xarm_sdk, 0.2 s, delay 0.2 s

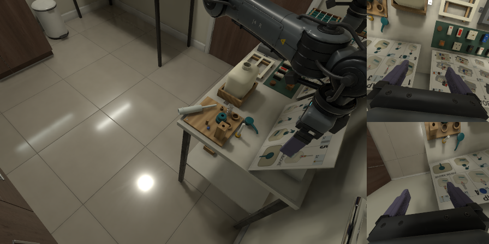R 498 -410 1096, 0 1 -100, 1 100 1, 93. L 458 73 1091, 0 0 -100, 0 100 0, 94. Base. Camera 423 -799 1505, -33 47 -82, 77 63 6
right.set_servo_cartesian([498.3, -410.1, 1095.5, 179.5, -0.3, 179.3])
right.set_gripper_position(843)
left.set_servo_cartesian([457.6, 72.9, 1090.7, 180.0, 0.0, -180.0])
left.set_gripper_position(850)
base.move(0.0, 0.0, 0.0)

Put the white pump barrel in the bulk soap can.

right.set_servo_cartesian([459.9, -446.0, 1063.9, 176.4, -3.2, 167.5])
right.set_gripper_position(534)
left.set_servo_cartesian([457.6, 72.7, 1090.6, 180.0, 0.0, -180.0])
